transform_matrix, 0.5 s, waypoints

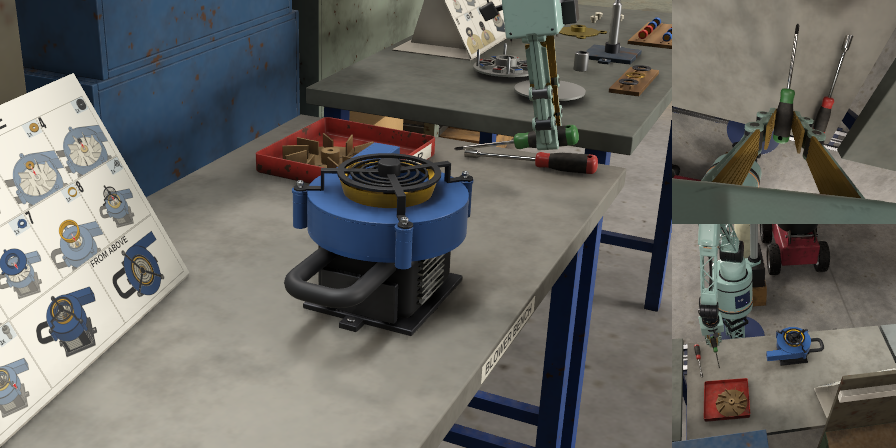R 435 -407 100, -17 8 -98, -37 -93 -1, 32. Base. Camera 817 1107 603, -3 -92 -40, -100 3 0
matrix: 0.913 -0.370 -0.171 0.435 -0.362 -0.929 0.075 -0.407 -0.186 -0.007 -0.982 0.100; gripper: 0.032
base: 0.000 0.000 0.000

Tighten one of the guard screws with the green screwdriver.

matrix: 0.803 -0.019 -0.595 0.471 -0.023 -1.000 0.002 -0.468 -0.595 0.012 -0.804 0.160; gripper: 0.000
